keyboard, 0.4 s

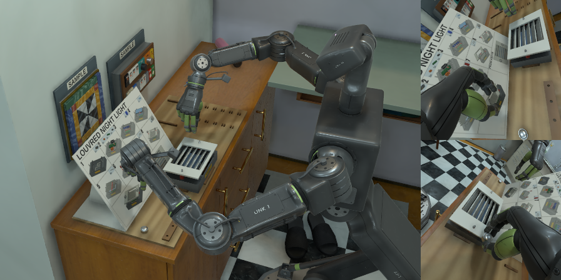R -43 1058 1466, 0 100 0, -35 0 -94, 16, tips 16 31 124, 24 62 125, 7 61 125, -10 42 56, -22 42 51. L -186 1037 1151, 0 100 0, 18 0 -98, 24, tips 15 -27 124, 23 -66 125, 7 -66 125, -10 -40 66, -21 -39 60. Base. Camera 1181, 1 61 80, 100 -2 0

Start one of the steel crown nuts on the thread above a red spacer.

R> d11 r1 s16 q17 x15 thumb -1 -6 2 index 0 2 0 middle 0 4 2
